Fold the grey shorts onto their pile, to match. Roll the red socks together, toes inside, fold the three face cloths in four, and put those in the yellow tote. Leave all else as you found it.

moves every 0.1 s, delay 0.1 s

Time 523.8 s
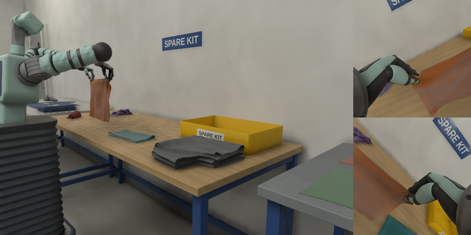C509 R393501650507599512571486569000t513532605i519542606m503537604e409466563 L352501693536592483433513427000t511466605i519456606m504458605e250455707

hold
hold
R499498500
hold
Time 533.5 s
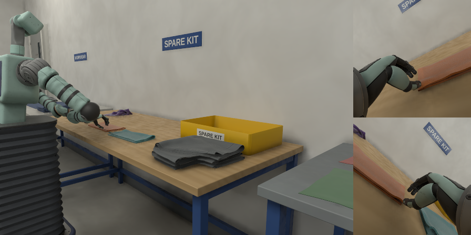C509 R384571642537582543565444552019t513524604i518555605m504556605e396536550 L341570693560578519451554431019t513476604i518445605m504445605e244523705

R507471492494497513500 L492472506495502513500
R509469495494497513500 L493469509495503513500
R510467497494497512500 L495467511495503513500
R513463499493498512500e517459499 L497463514494503513500
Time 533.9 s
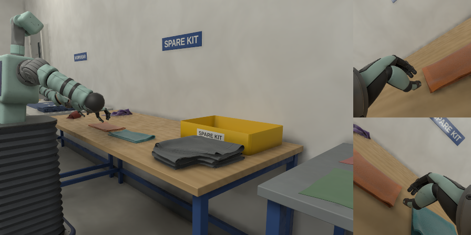C509 R387560639518591537571462559019t513524604i518555605m504556605e403523546 L337560695544589510440538429019t513476604i518445605m504445605e242506711

R515462501493498511500e516456500 L499462515494503513500
R512467502494498509500e511464500 L500466513496502511500
R509475502496498507500e507474500 L500474509497502508500
R505486501498499504500 L500485505498501504500
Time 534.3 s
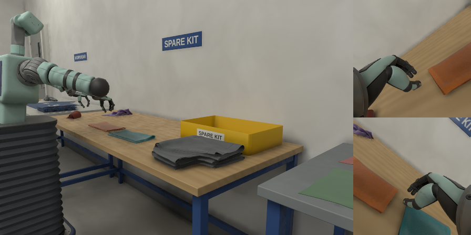C509 R392545639502596528574479564019t513524604i518555605m504556605e409506545 L336545701528596501432521430019t513476604i518445605m504445605e242488713

R501494500
hold
hold
hold
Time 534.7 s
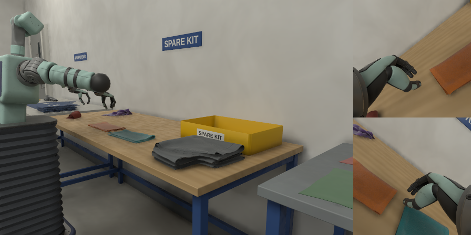C509 R394542639499596527574483565019t513524604i518555605m504556605e410503545 L336542702524597499431517430019t513476604i518445605m504445605e241484713

hold
B501501503
B504506510
B508512520
B512518531
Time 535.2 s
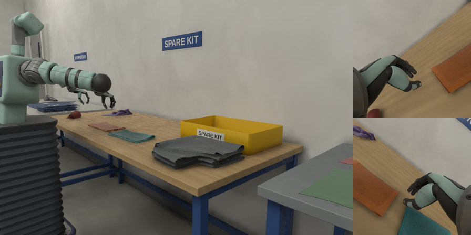C509 R392542643498596527572483567019t513524604i518555605m504556605e411503548 L333541705524597500432517429019t513476604i518445605m504445605e239484713

B516524542
B519530551
B522535559
B525539566
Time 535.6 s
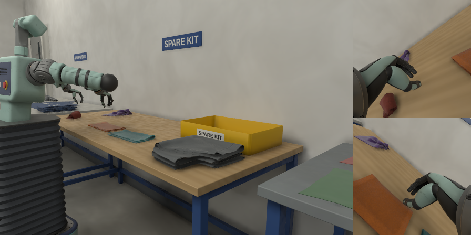C509 R380542671494596526563483576019t513524604i518555605m504556605e411503576 L313542724524597503443517420019t513476604i518445605m504445605e221484719

B526542571
B527545575
B528547578
B528547578
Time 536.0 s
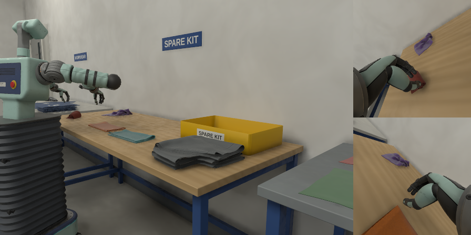C509 R353542712489596524544483588019t513524604i518555605m504556605e405503623 L276542749523597509462517409019t513476604i518445605m504445605e189484723

B528546577
B527544575
B525541570
B523538564
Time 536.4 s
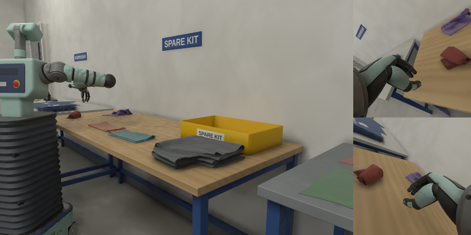C509 R315542747484596521523483596019t513524604i518555605m504556605e386503673 L232542765520597513484517403019t513476604i518445605m504445605e152484720

B522534558
B519529550
B515524540
B511518530
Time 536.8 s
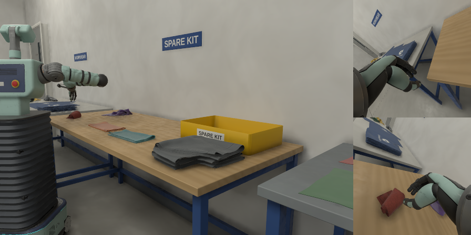C509 R286542764481596518508483598019t513524604i518555605m504556605e364503707 L201542770518597516499517401019t513476604i518445605m504445605e126484711

B507511519
B503504508
hold
hold
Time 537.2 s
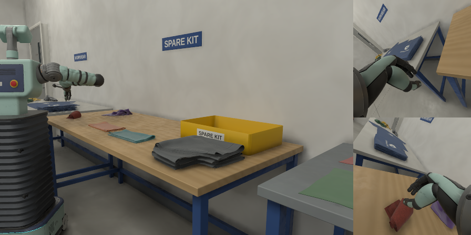C509 R273542770480596517502483599019t513524604i518555605m504556605e355503718 L188542770517597518505517402019t513476604i518445605m504445605e117484707

hold
hold
hold
hold
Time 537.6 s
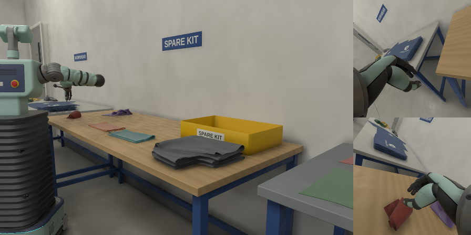C509 R274542770479596517502483599019t513524604i518555605m504556605e355503718 L189542770517597518505517402019t513476604i518445605m504445605e117484707

hold
hold
Re498508499
Re497526494
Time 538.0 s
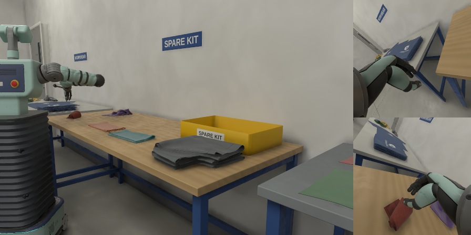C509 R274542770479596517502483599019t513524604i518555605m504556605e355503718 L189542770517597518505517402019t513476604i518445605m504445605e117484707

R499499499e493540491
Re489546489
Re484548487
Re479549486
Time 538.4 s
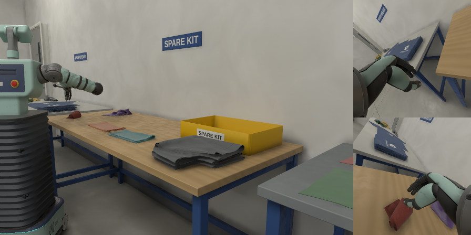C509 R274542770479596517502483599019t513524604i518555605m504556605e352517715 L189542770517597518505517402019t513476604i518445605m504445605e117484707

R501499498t500497500i500503500m500503500e476546485
R508499495t500491500i500509500m500508500e489529484
R517499491501500499500
R529499486
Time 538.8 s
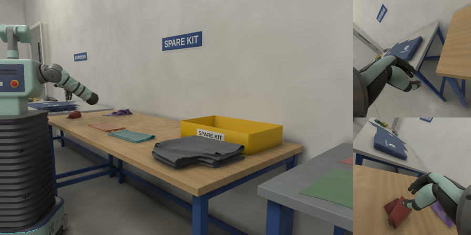C509 R277542769479596517502483599029t512519604i518560605m504560605e345535708 L189542770517597518505517402019t513476604i518445605m504445605e117484707

R537499482501501499500
R540499481501501498500
R541499483
R540500485501500499500
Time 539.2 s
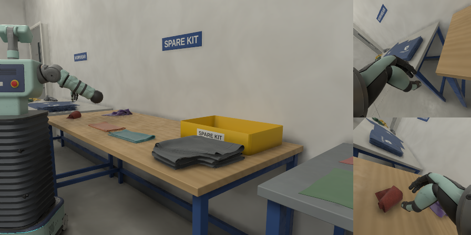C509 R293542762481596518502482598036t512515604i518564605m504564605e358530694 L189542770517597518505517402019t513476604i518445605m504445605e117484707

R539500487501500498500
R539499489501501498500
R539499490501501498500e512486461
R538500491
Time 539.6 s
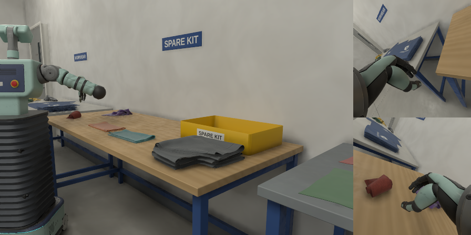C509 R310542757483597520502480598036t512515604i518564605m504564605e368521675 L189542770517597518505517402019t513476604i518445605m504445605e117484707

R538500493501501499500
R537500494501501498500
R537501496
R536501498501500498500
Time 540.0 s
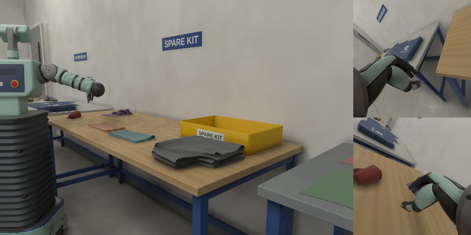C509 R327543754485597521502479598036t512515604i518564605m504564605e371516660 L189542770517597518505517402019t513476604i518445605m504445605e117484707

R535500499
R535500500501501499500
R534501501501501498500e499499491
R533501502501501498500
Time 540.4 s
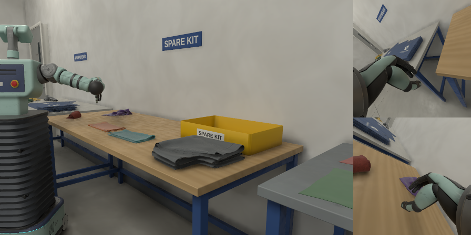C509 R343543754487597522502478597036t512515604i518564605m504564605e371513652 L189542770517597518505517402019t513476604i518445605m504445605e117484707

R533500504501501498500
R532500505501501498500
R531502506502500498500
R531504508503500496500
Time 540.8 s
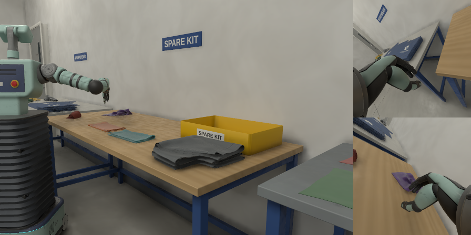C509 R358544757489596524502476597036t512515604i518564605m504564605e371512651 L189542770517597518505517402019t513476604i518445605m504445605e117484707

R531507510505499495500
R531510513506499495500
R531512514505499495500e496517512
R525511512504499495500e496515512
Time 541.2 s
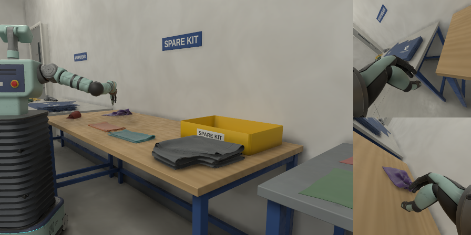C509 R370548762494595530499470595036t512515604i518564605m504564605e371515653 L189542770517597518505517402019t513476604i518445605m504445605e117484707

R518508509503500496500
R509503504502500498500
hold
R499498499
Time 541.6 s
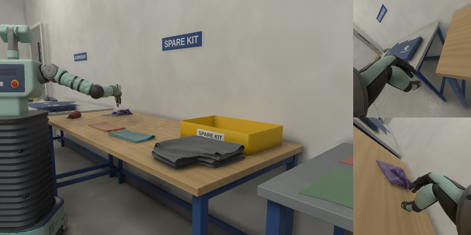C509 R379552766498594534496466594036t512515604i518564605m504564605e370519658 L189542770517597518505517402019t513476604i518445605m504445605e117484707

hold
hold
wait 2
R498497500
hold
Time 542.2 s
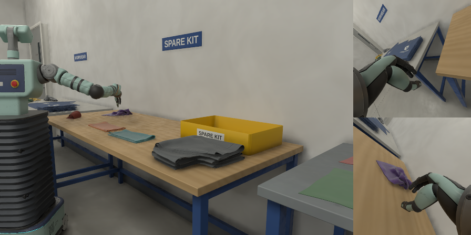C509 R379552766498594534496466594036t512515604i518564605m504564605e370519658 L189542770517597518505517402019t513476604i518445605m504445605e117484707

R499498499
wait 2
R497503504502500500500
R494508510505499500500
R492513517507499500500
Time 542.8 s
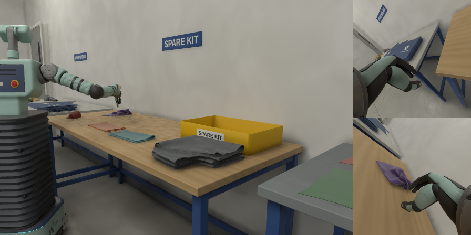C509 R378553767498594535496465594036t512515604i518564605m504564605e369520658 L189542770517597518505517402019t513476604i518445605m504445605e117484707

R491517521508499500500
R490519523509499500500
R490518522509499500500
R492514518508499500500
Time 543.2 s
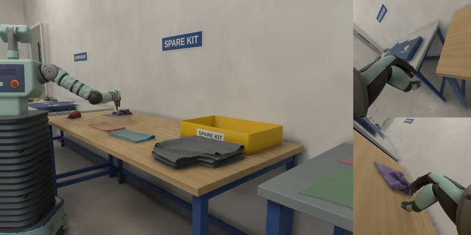C509 R374560777497589546495454589036t512515604i518564605m504564605e364531665 L189542770517597518505517402019t513476604i518445605m504445605e117484707

R494510512506499500500
R496504506
hold
R500498499
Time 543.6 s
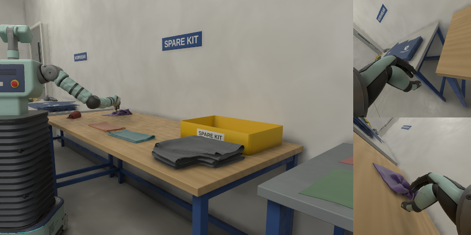C509 R372565783496585553494447585036t512515604i518564605m504564605e359537670 L189542770517597518505517402019t513476604i518445605m504445605e117484707

hold
R499497498t500497500i500503500m500503500
R498492493498500502500t500492500i500508500m500509500
R496485487496500503500t500491500i500509500m500510500
R493478481494500505500m500507500
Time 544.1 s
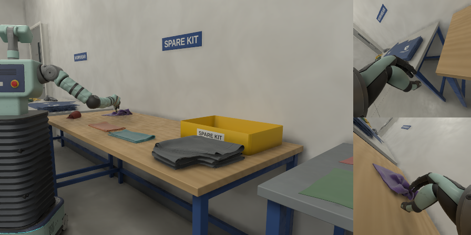C509 R372565783495585552494447585039t512513604i518565605m504565605e360536669 L189542770517597518505517402019t513476604i518445605m504445605e117484707

R490473477491501507500
R487472476490501507500e515474484
R485474479490500507500
R483478482492499508500
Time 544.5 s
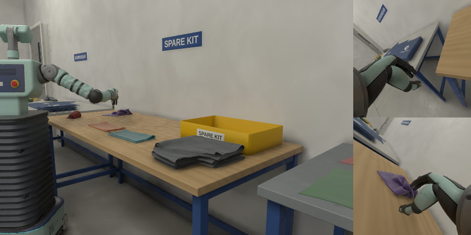C509 R368554773488590541500458591055t512506604i518573605m503574605e367526661 L189542770517597518505517402019t513476604i518445605m504445605e117484707

R482482483493499508500
R480485485494499508500
R478485487495498509500
R475485489496498509500
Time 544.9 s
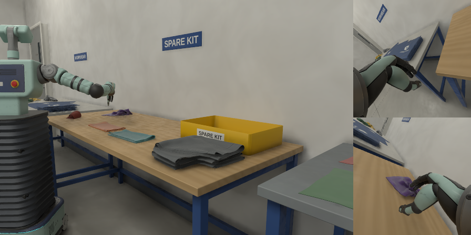C509 R360547765477592531503469595055t512506604i518573605m503574605e370517656 L189542770517597518505517402019t513476604i518445605m504445605e117484707

R473486492496498509500
R472488495496498509500
R470488497496498509500
R467488499496498508500
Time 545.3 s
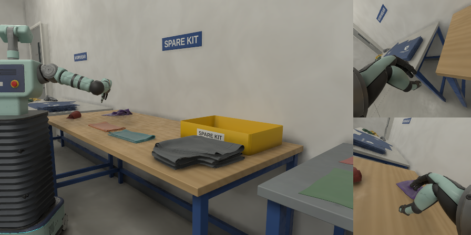C509 R348541762465590525505475597055t512506604i518573605m503574605e372513656 L189542770517597518505517402019t513476604i518445605m504445605e117484707

R465489501496498508500
R464490504497498509500
R462491506497499509500e501500519
R460492508496499509500e500501525
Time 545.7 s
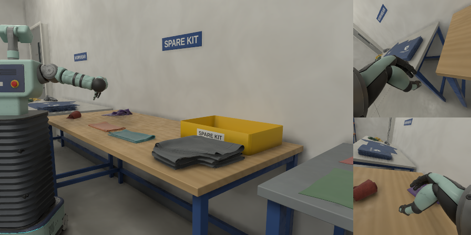C509 R335538762455587519505481598055t512506604i518573605m503574605e373509661 L189542770517597518505517402019t513476604i518445605m504445605e117484707

R458493511496498509500e499502530
R456494513497498508500e496507534
R456495514497498508500e493512535
R462497513497499507500
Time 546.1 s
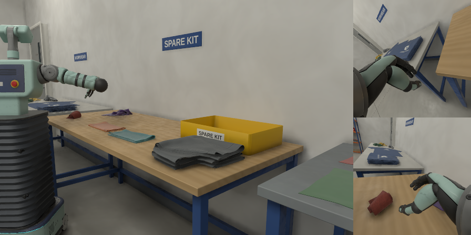C509 R314535767442581512505489599055t512505604i518573605m503574605e373510673 L189542770517597518505517402019t513476604i518445605m504445605e117484707

R472498510498499505500
R485498504
R495498500
hold
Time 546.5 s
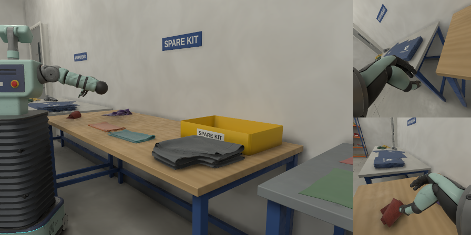C509 R301534771436577508504493600055t512506604i518573605m503574605e370514683 L189542770517597518505517402019t513476604i518445605m504445605e117484707

hold
hold
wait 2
R501499499
hold
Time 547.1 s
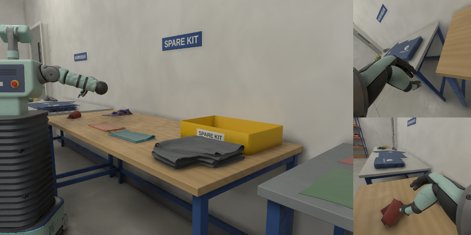C509 R301534771436576508504492600055t512506604i518573605m503574605e370514684 L189542770517597518505517402019t513476604i518445605m504445605e117484707

hold
hold
B500500498
B500500491
B500500482
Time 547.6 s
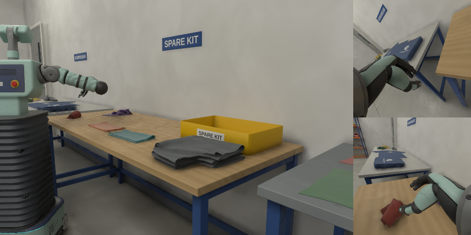C509 R302535771436576509504492600055t512506604i518573605m503574605e370514683 L189542770517597518505517402019t513476604i518445605m504445605e117484708

B500500472
B500501463
B500501454
B500500447
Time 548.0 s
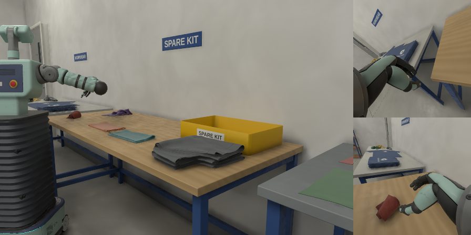C509 R311535766437576514512492599055t512506604i518573605m503574605e372514673 L199542774518597516497517402019t513476604i518445605m504445605e122484717

B500500440
B500501433
B500501428
B499501425
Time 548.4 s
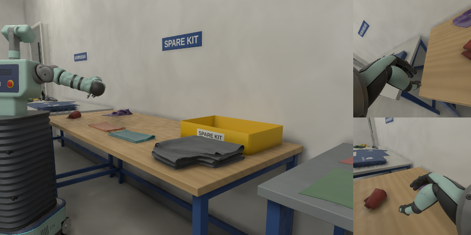C509 R330535751440576525530492595055t512506604i518573605m503574605e373514648 L221542779521597513479517404019t513476604i518445605m504445605e136484738

B499501422
B500501420
B500501420
B500500421
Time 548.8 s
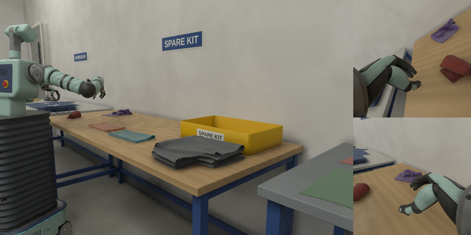C509 R348534731447576537549492587055t512506604i518573605m503574605e368514617 L247542780523597508460517410019t513476604i518445605m504445605e158484760

B500500423
B500501427
B500501431
B500501437
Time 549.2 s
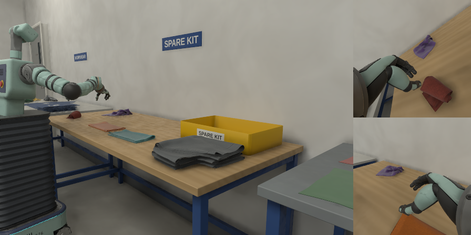C509 R364535703457576548568492573055t512506604i518573605m503574605e356514588 L278542775524597502439517422019t513476604i518445605m504445605e186484776

B500500444
B500500451
B500501459
B499501468
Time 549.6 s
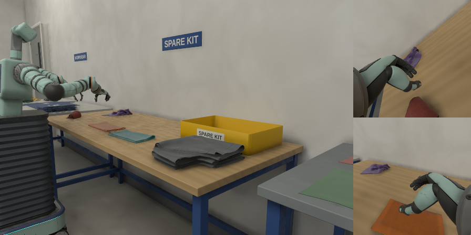C509 R371535677468576556581492558055t512506604i518573605m503574605e343514569 L301542765524597497425517436019t513476604i518445605m504445605e208484783

B499500477
B500500487
hold
hold
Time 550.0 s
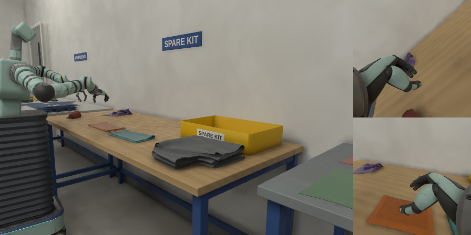C509 R372534667472576558585492551055t512505604i518573605m503574605e336514561 L309542760524597496420517442019t513476604i518445605m504445605e217484785

hold
hold
hold
L500499508t500503500i500498500m500497500
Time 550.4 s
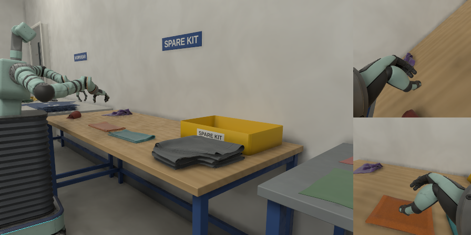C509 R372535667472576558585492551055t512505604i518573605m503574605e336514561 L309542760524597496420517442019t513476604i518445605m504445605e218484785

L502500517501501501500t500508500i500493500m500492500
L503501527502501502500m500493500
L504502534502501502500
L506504536502501502500
